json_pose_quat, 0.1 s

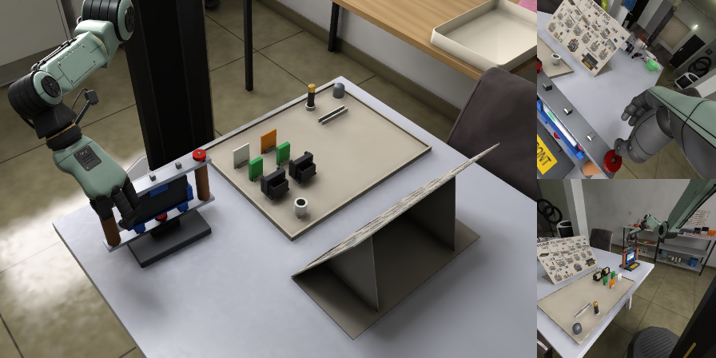R 721 -5 957, -1 0 -100, 67 75 0, 40, tips 22 31 147, 31 91 150, 8 90 150, -13 48 80. Base. Camera 1455 264 1778, -70 3 -71, 4 100 1
{"arm": {"position": [0.721, -0.005, 0.957], "rotation": [0.004, -0.356, -0.935, -0.001], "gripper": 0.040, "thumb": [0.022, 0.031, 0.147], "index": [0.031, 0.091, 0.150], "middle": [0.008, 0.090, 0.150], "ring": [-0.013, 0.048, 0.080]}, "base": [0.000, 0.000, 0.000]}

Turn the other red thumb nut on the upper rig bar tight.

{"arm": {"position": [0.721, -0.021, 0.956], "rotation": [0.002, -0.354, -0.935, -0.002], "gripper": 0.047, "thumb": [0.015, 0.024, 0.148], "middle": [0.008, 0.091, 0.150], "ring": [-0.013, 0.048, 0.079]}}
